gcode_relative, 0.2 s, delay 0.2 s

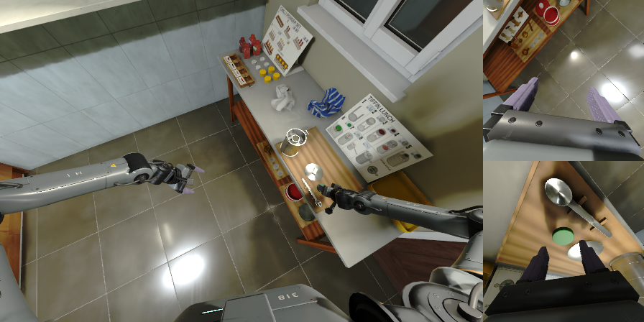R 333 -500 72, 39 -18 -90, 42 91 0, 60. L 443 170 228, 4 -40 -91, -77 57 -28, 94. Base. Camera 216 -9 953, 37 -6 -93, -15 -99 0

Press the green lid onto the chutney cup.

T1 G91 G1 X7.3 Y-2.9 Z-17.0 A0.0 B0.0 C0.0 S67.7
